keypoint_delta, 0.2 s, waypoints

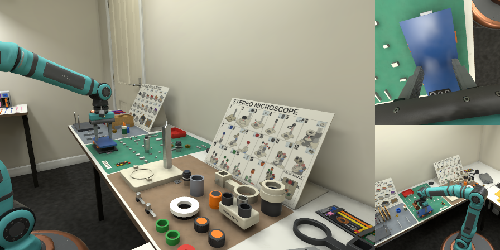R -414 344 1122, -1 100 -1, -83 -1 -55, 54. Base. Camera 1182, 0 24 97, 100 0 0

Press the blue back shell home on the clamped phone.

R500440499511500510487499494 B500500500
